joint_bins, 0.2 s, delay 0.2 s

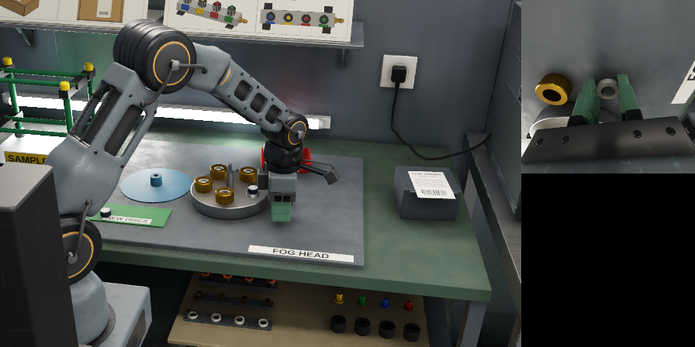R joints 40 32 98 0 49 -138, 423 -309 35, 0 0 -100, -99 -13 0, 27. Torso joints 454. Base. Camera -670 -404 698, 88 11 -47, 14 -99 3

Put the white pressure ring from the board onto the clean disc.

113 124 125 128 136 143 58 128 128 128 128
